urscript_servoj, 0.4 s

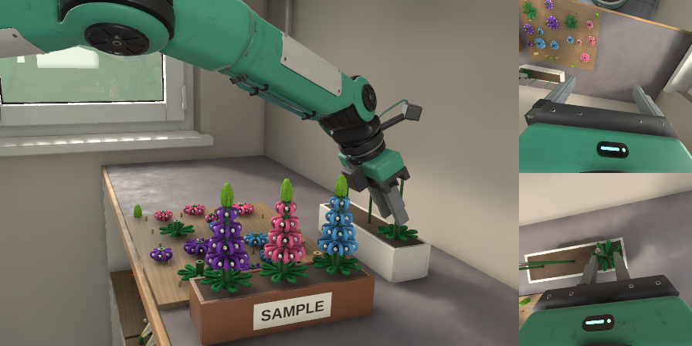R joints 101 41 -123 69 -91 43 35, 818 -389 104, 50 -2 -87, -3 -100 1, 30. L joints 118 18 -91 72 -66 104 -123, 627 61 431, 0 0 -100, 0 100 0, 110. Torso joints 601. Base. Camera 316 -996 358, 38 89 -25, 92 -39 2
servoj([1.7652, 0.7159, -2.1445, 1.2098, -1.5800, 0.7565, 0.6041]) # right
rq_move(186) # right
servoj([2.0584, 0.3090, -1.5957, 1.2641, -1.1603, 1.8225, -2.1397]) # left
rq_move(0) # left
set_torso([0.601])
set_base([0.000, 0.000, 0.0000])

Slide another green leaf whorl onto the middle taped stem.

servoj([1.8520, 0.8424, -2.1497, 1.5603, -1.8038, 0.8356, 0.8858]) # right
servoj([2.0584, 0.3079, -1.5958, 1.2609, -1.1605, 1.8234, -2.1417]) # left
set_base([0.000, 0.000, 0.0001])
